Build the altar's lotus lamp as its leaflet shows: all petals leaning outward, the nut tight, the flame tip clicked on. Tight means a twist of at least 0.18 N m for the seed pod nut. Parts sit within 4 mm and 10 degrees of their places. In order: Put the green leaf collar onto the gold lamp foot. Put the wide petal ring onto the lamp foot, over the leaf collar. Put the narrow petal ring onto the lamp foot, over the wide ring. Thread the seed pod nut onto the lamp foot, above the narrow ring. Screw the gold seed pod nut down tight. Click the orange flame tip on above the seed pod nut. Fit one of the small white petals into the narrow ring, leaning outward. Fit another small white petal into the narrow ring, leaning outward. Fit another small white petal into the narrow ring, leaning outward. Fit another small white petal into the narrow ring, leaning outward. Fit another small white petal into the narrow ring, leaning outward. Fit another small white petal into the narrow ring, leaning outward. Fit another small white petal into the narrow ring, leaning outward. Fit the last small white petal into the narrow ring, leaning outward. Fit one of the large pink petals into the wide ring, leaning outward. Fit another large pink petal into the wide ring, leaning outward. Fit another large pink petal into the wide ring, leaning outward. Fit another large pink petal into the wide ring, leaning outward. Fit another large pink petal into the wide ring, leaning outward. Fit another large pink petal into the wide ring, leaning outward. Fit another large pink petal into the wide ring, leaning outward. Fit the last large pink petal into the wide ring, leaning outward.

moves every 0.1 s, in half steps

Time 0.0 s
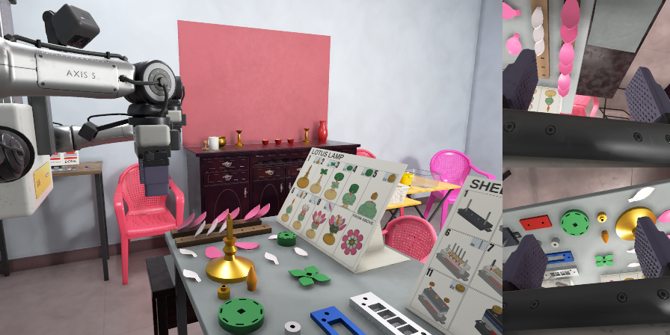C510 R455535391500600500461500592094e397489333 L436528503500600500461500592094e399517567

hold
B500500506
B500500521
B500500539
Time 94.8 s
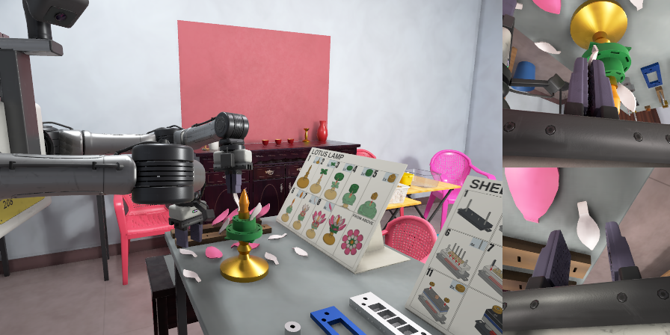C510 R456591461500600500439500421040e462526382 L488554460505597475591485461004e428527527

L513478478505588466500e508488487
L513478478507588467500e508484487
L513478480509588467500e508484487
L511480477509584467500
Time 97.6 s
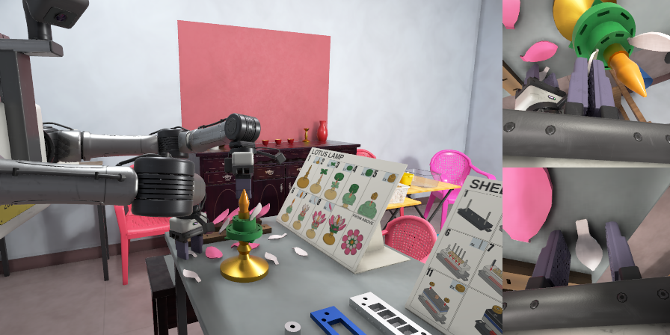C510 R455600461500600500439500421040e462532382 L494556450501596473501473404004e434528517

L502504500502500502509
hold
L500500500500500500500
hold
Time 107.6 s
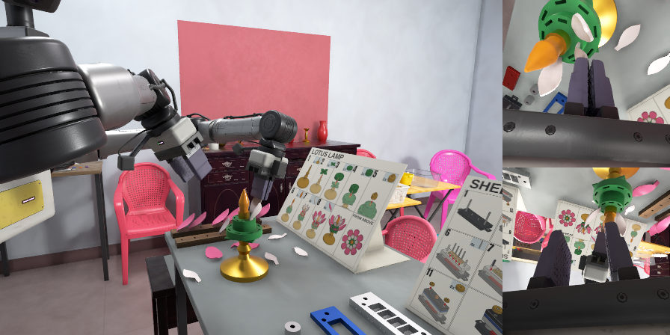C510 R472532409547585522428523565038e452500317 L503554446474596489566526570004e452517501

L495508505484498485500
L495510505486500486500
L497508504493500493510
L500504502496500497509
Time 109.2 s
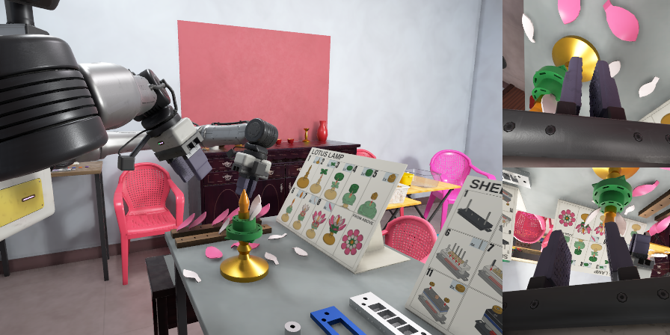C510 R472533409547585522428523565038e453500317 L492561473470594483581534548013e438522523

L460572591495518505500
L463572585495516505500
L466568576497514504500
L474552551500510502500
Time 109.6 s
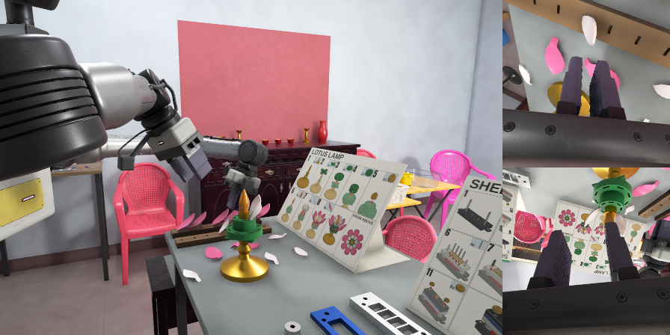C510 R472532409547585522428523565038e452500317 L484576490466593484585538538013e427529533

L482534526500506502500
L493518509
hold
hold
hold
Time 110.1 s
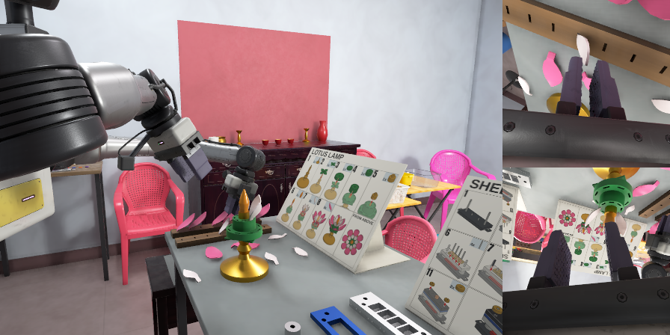C510 R472532409547585522428523565038e452500317 L482580492465592485585538536013e425531535

L496508499
L492520497
L491528495
L491528495e495504503
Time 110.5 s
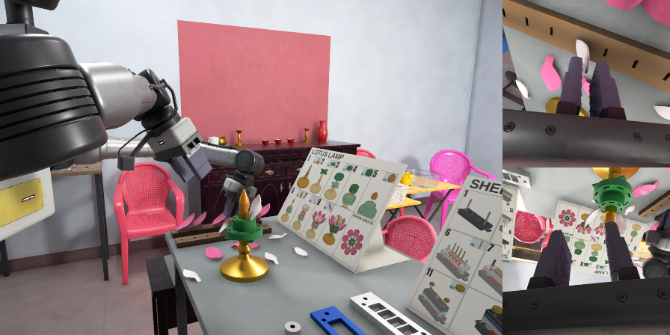C510 R472532409547585522428523565038e453500317 L481583492465592485585539536013e425532535

L492522497e500498502
L494514499e498504502
L496506499e500502500
hold
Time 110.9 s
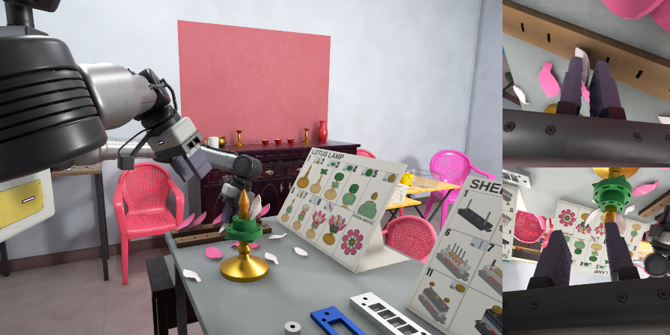C510 R472532409547585522428523565038e452500317 L480587491465592485585539536013e424533535

hold
L500500500
L500500500500500500488
hold
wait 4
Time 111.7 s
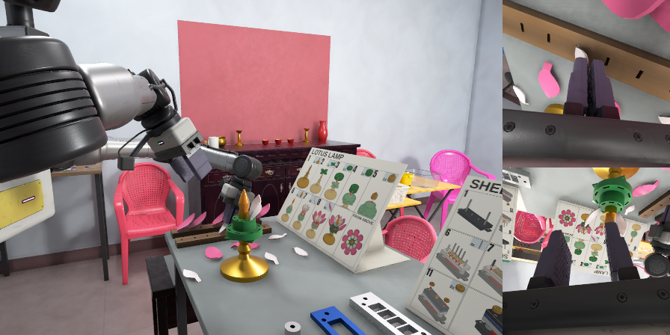C510 R472532409547585522428523565038e452500317 L480587491465592485585538536004e424532535

hold
hold
R500502502498498502503
R497520508491488503500 L500496500
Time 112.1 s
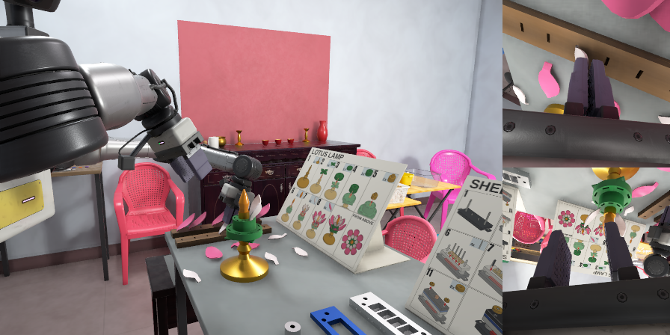C510 R472533409546586521427523564039e452500318 L480587491465592485585538536004e424532535

R494544515481472505500 L502488500
R490574527469450507500 L505472495500502500500
R486598536462434512500 L512456486498504498500
R484610540461426514500 L523434465496508497500
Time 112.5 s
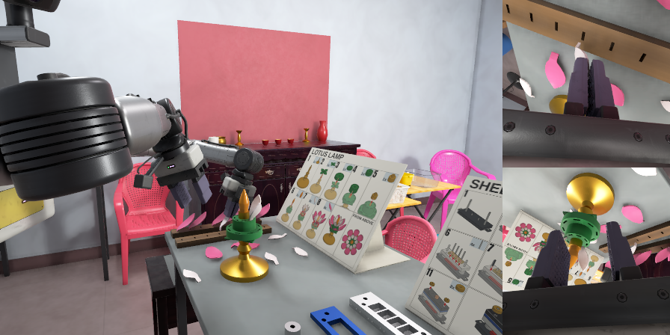C510 R469551416532593516407528523041e456506325 L481579489465593485586538534004e425531535

R482612540463420517500 L533416442495512495500
R482612540467418519500 L539408427495516493500
R484610540471418520500e511552564 L542406421493516493500
R482608538477420521500e505526535 L542404421493516495500e553458441
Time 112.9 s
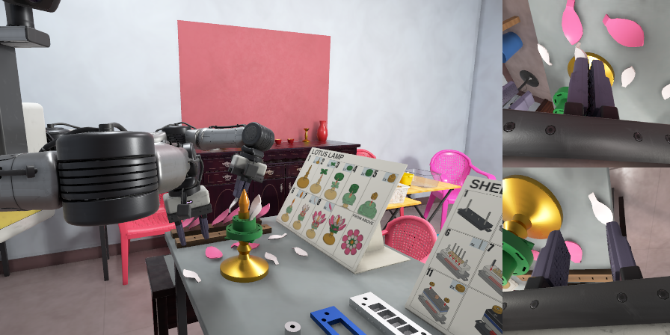C510 R466575424511599505409512459041e459518339 L490559473468593484591535522004e435525526

R485602534483428522500e504560557 L542404421493518495500e550452439
R490578525488450514500 L542406419493518493500e549438431
R492550515495472507500 L542416419493516491500e543442430
R497524504497488504500 L543452415493516491500e542464425
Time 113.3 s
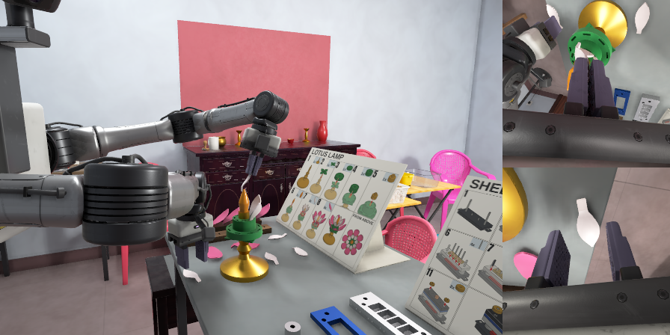C510 R463590429500600500427500432041e459528349 L500540456471594484595531508004e446513511

L543496414493518493500
L536538424493516493500
L523560443495512493500
L507556469
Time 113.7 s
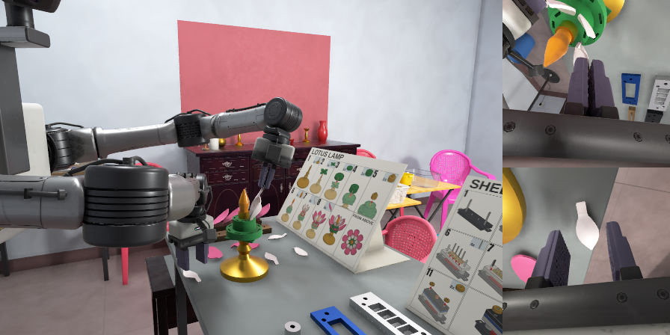C510 R463591429500600499427499431041e459529349 L506548441473595483596527497004e453515498

L498538490498502498500
L496518499
hold
L500500500
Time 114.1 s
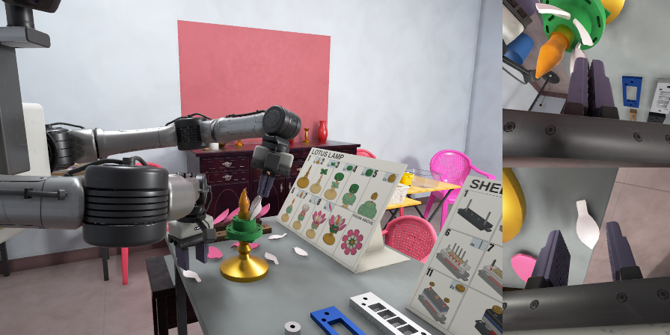C510 R463591429500600499427499431041e459529349 L506551440474595483596526496004e453517498

hold
hold
R500506500 L502506502500500502500
R500516500500498500500 L502510502
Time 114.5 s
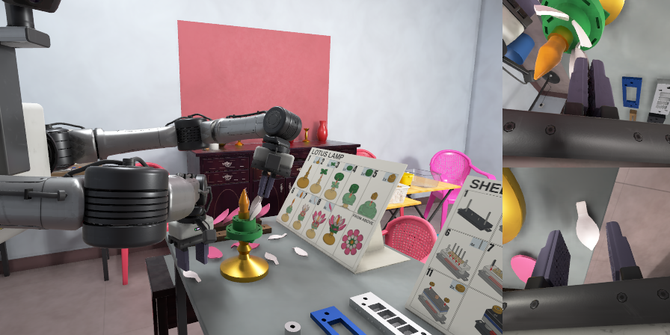C510 R464592429500600499427499431041e459529349 L506552441473595482596527496004e454518498

R500524500 L500510500
R500530502500498500500 L498508500
R500528502 L499506504
R500524500 L501504506
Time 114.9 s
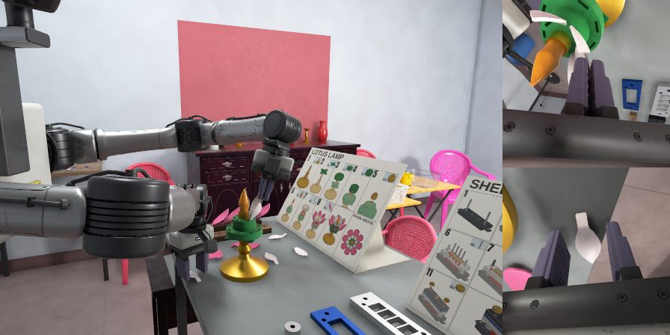C510 R463597429500600499428499430041e459533350 L506554441473595482596527496004e454519498

R500516500 L502504502504502501500
R500512500 L500506500510502500500
L500504500510500500500
hold
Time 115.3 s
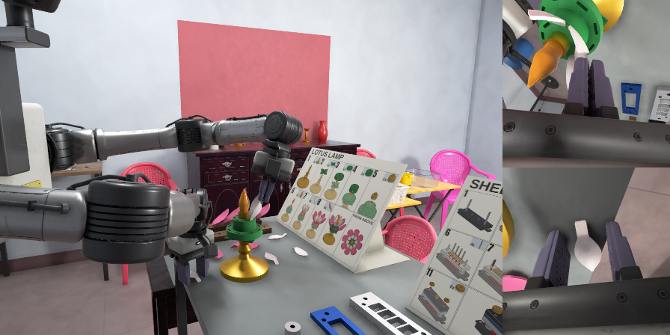C510 R464600429500600499428499430041e459535350 L506555440472595487596527497004e454518497

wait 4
R500500502
hold
hold
L500504498512500500500
L501508494522500499500e513482470
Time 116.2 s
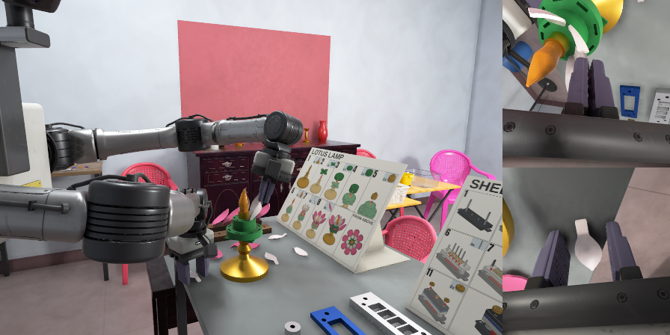C510 R463600429500600499428499430041e459535350 L506555440472596492596528499004e455518495

L501510494520502499500
R500500502502500500460 L500508498510500500510
L500504500504500501509
hold
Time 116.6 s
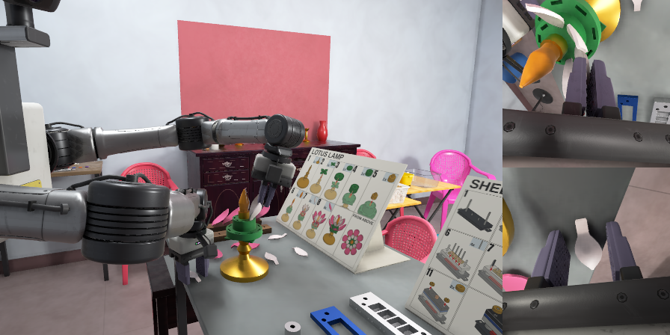C510 R463600429499600500428500430041e459535350 L506557439472596499596528501011e456516492

hold
hold
hold
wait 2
R500498500 L500498500
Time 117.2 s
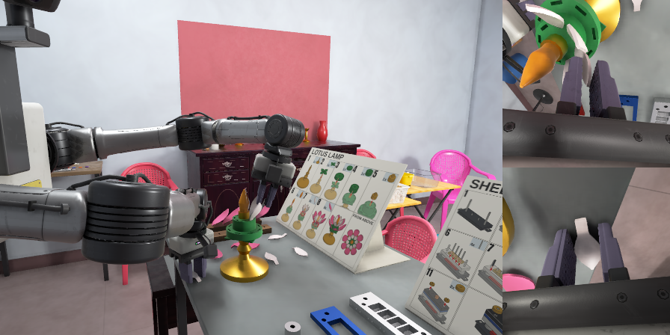C510 R463600429499600500428500430027e459535350 L506556439472596499596528500013e456516492

R500488500 L502488500
R502470498502502500500 L504476499498502498500
R509442495514508504500 L500462498495510495500
R514416490527516510500 L488452500487520492505
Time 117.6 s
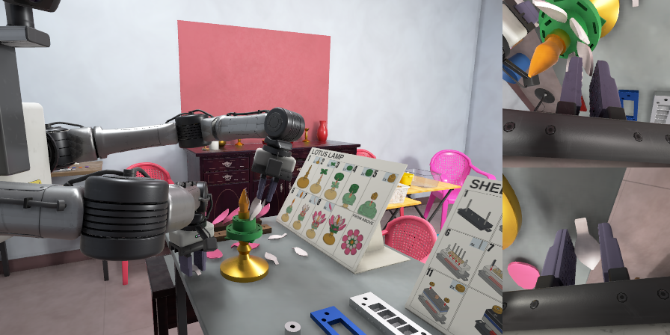C510 R464593429498600504426502432027e459532347 L506551439474596498596526497013e456514492

R522398485541524520500e499486415 L462454498474540484500
R527388482552530528500e493498402 L436460496463558476500
R529384480557534535500e486514403 L422466496460566470500
R529384480557534539500e483524414 L418472496461570464500
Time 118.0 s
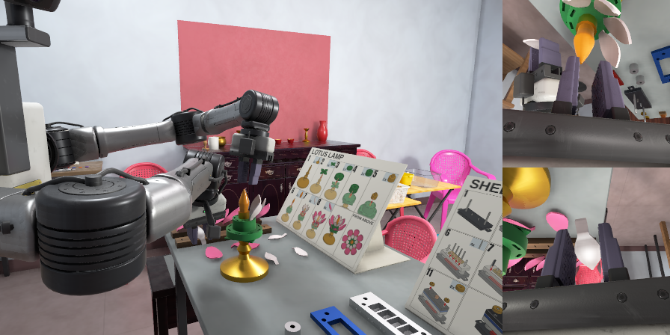C510 R470569425485590541413507452027e458531327 L494542438487598482590504456018e448514508

R526394486553528538500e483526437 L420482494464572458500
R521414493545522535500 L423494490468570455500
R511452506531514525500 L427498485475564454500
R502488514516508515500 L436502480478556456500e463522543
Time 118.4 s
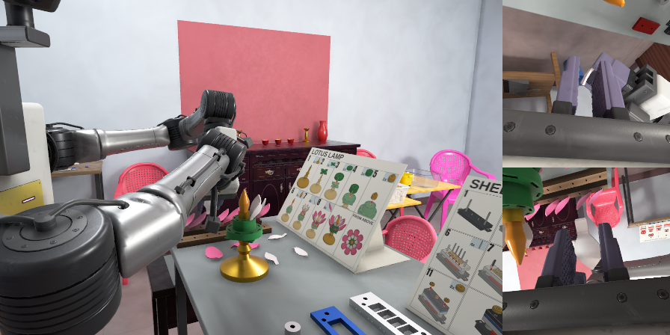C510 R474551423475567570405498468027e455536317 L477540436505592462551465422018e438520523

R498502514 L459504476484538469500e481514521
L482502475492522485500e497506504
L497500481497510493500
hold
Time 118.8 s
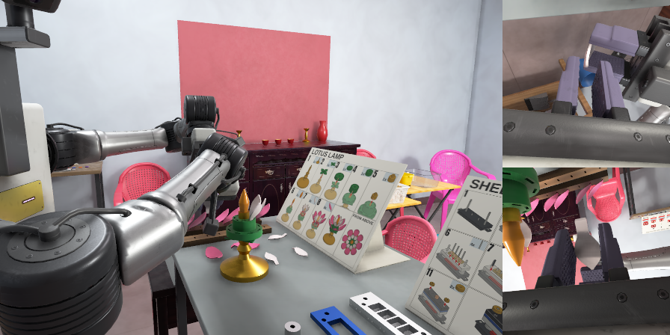C510 R474551425474565572405496470027e455538318 L472540431511588454529453416018e436522525

L500500500
hold
hold
hold
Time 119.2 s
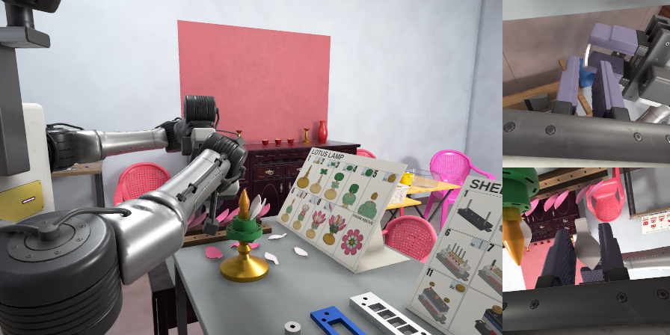C510 R474551425474565572405496470027e455538318 L472540431511588454529453417018e436522525

hold
R500500498
hold
hold
hold
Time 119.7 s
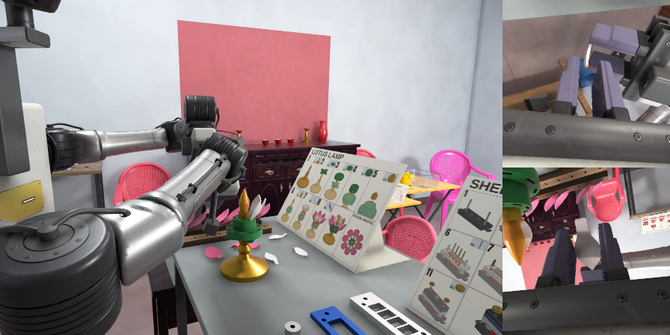C510 R474551425474565572405496470027e455538318 L472540431511588454529453417018e436522525

L501506496
L501514492
L504522488
L504524486498500498500
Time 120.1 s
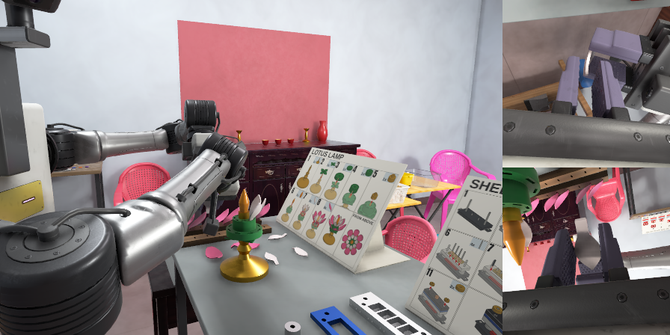C510 R474551425474565572405496470027e455538318 L472544429511588454529453417018e437523524

L504520488
L501516492500500500483
hold
hold
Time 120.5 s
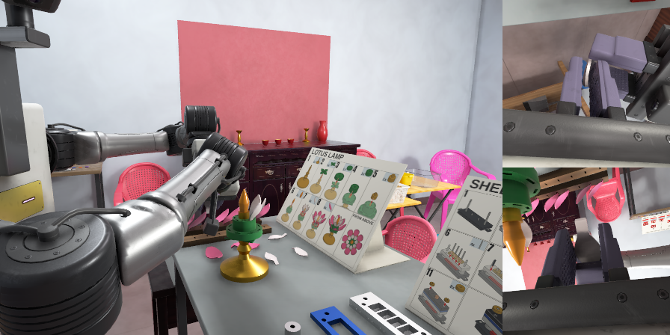C510 R474551425474565572405496470027e455538318 L473546428511588454528452417008e438525523

hold
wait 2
R500500500500500500511
hold
hold
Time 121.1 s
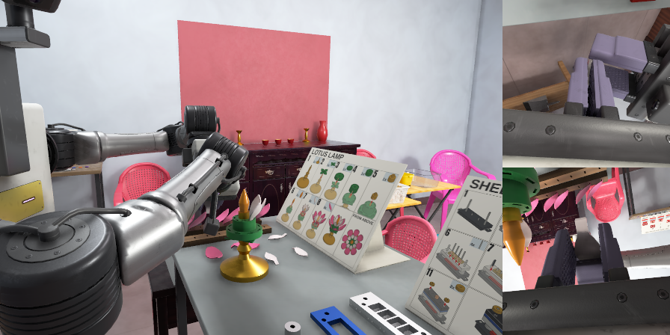C510 R474551425474565572405496469030e455538318 L473546428511588454528452417004e438525523

hold
R500500498
R502500488 L499502504
R504498472498502498500 L500502510502496500500
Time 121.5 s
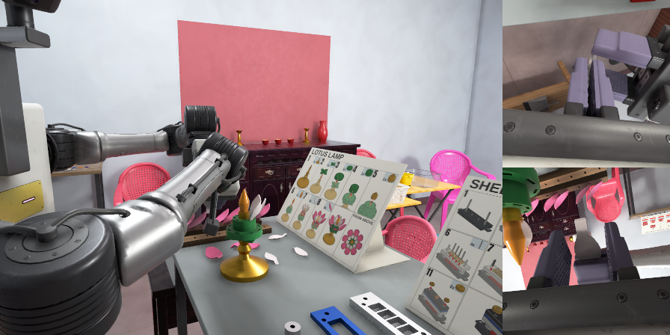C510 R474551424474565572405496469038e455538317 L473546428511588454528452417004e437525523

R501490439491504495500 L509502524510486500500
R498480409485504490500e477462426 L520502539518472499500
R490470389480506487500 L536500556527456496500
R485466386476508486500 L546500568535446493500
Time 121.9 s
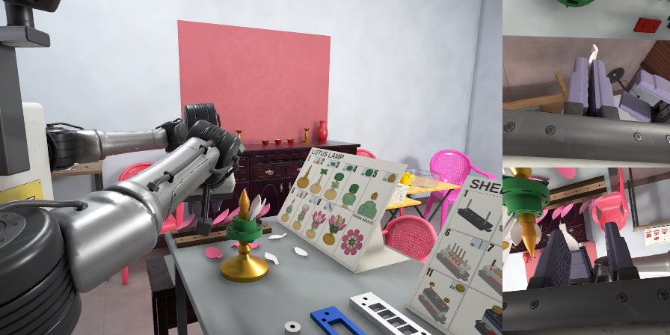C510 R473547406482573566404500473038e450531303 L477547437521593468545462419004e436521525

R485470409479506489500 L544508559531450493500
R491480440485504492500 L534516540523462493500
R496490471 L521522519513480496500
L512522504505492497500
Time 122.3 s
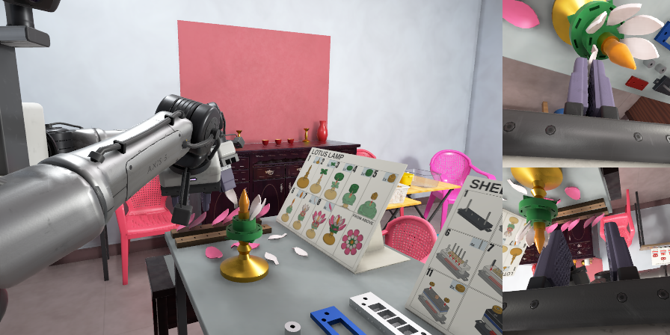C510 R471542392489581558403504477038e444525293 L484550446530595492565473429004e437519523

R500500500 L504514499
hold
hold
L500504500
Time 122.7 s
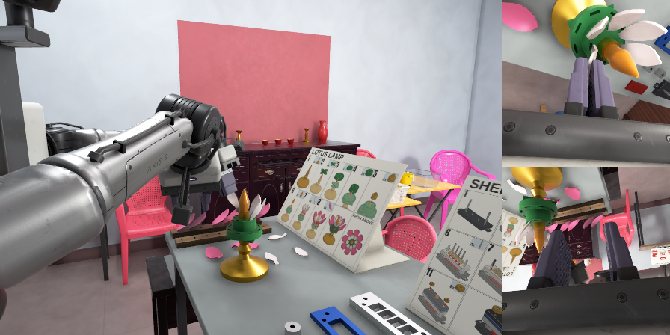C510 R471542392489581558403503476038e444525293 L485551446531595493566473429004e438520523

L500510502
L500510500498502500500
L500508498
L499506496
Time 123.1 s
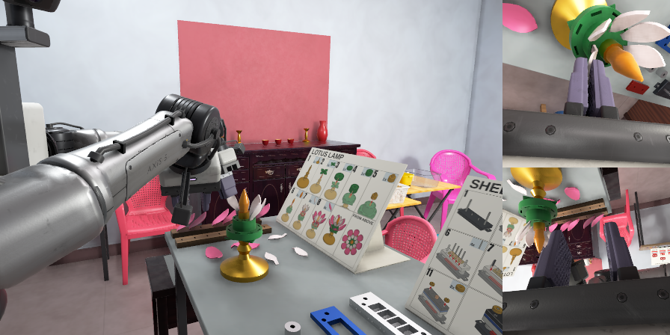C510 R471542392489581558403503476038e444525293 L485553446531595492565472429004e437521523

L497506495500500502500
L498506498497500506500
L502504502493500507500
L502504502493500505500
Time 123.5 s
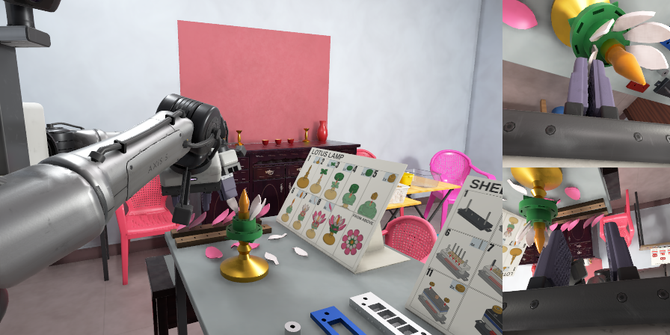C510 R471542392489581558403503476038e444525293 L485554446528595489566472430004e437522524

hold
hold
hold
L502504502493500509500
L505508507485500516500
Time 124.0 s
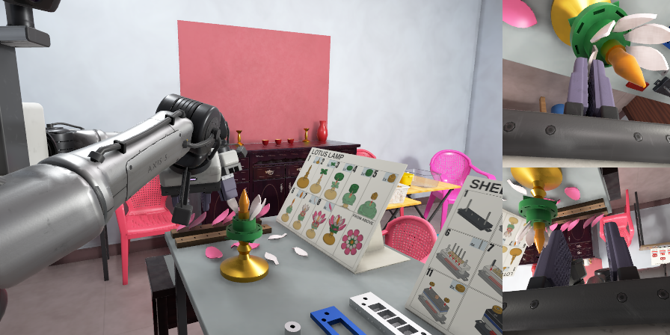C510 R471542392489581558403503476038e444525293 L485555446525596486567472431004e437522524

L505510507486500512500
L504506503493500507510
L502504500497500504508
L500502500500500500500
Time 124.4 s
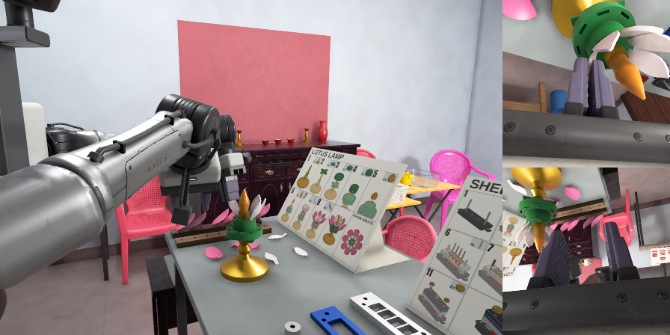C510 R471542392489581558403503476038e444525293 L486556447519596480569473433008e436524525

hold
L500498502
L499488504
L497478506
